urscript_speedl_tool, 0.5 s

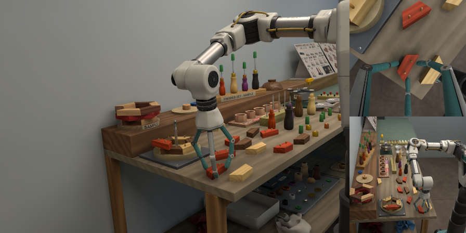R 102 380 913, 10 99 12, 78 0 -62, 59, tips 0 -36 200, 31 18 200, -30 18 199. Base. Camera 403, -2 22 98, 100 7 0

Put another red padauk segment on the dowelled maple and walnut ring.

speedl(in_tool([-0.001, 0.000, 0.000, 0.00, 0.00, 0.00]), a=5)
rq_move(183)
set_thumb([0.000, 0.011, 0.000])
set_index([-0.008, -0.005, 0.000])
set_middle([0.006, -0.005, 0.001])
set_base([0.000, 0.000, 0.000])
